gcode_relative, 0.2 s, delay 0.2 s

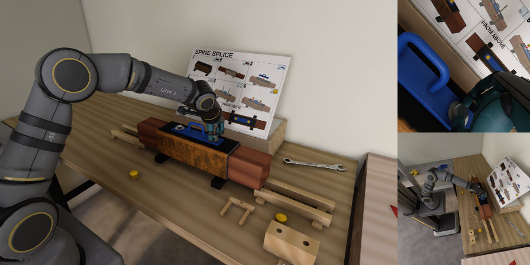R 596 -81 950, -3 0 -100, 100 0 -3, 6, tips 13 25 90, 15 51 91, 5 37 56. Base. Camera 18 -418 1348, 72 50 -48, 57 -82 -2

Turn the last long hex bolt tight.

G91 G1 X-1.5 Y0.3 Z-2.7 A0.0 B-0.2 C-19.8 S0.0
